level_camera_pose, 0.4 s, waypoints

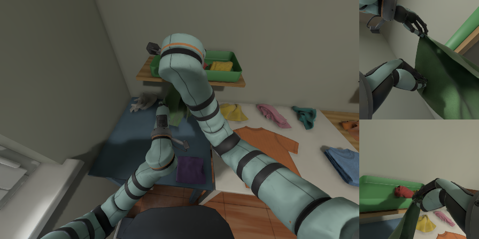R 36 187 400, -14 76 64, 68 -39 62, 0, tips 14 40 101, 20 45 105, 4 44 103. L -55 321 339, -8 44 90, 7 90 -43, 0, tips 12 -34 105, 19 -40 105, 3 -39 105. Base. Head -3 41. Camera 1354, 1 76 65, 100 -1 0
R509547350486576564568461562000t500500500i500500500m500500500 L486580335492544590507590457000t500500500i500500500m500500500 B500500500 E500500

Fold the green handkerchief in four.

R512551347482580557561463571000t501512494i497488494m500497499 L483581334497557582507582444000t502479490i497513494m501506497
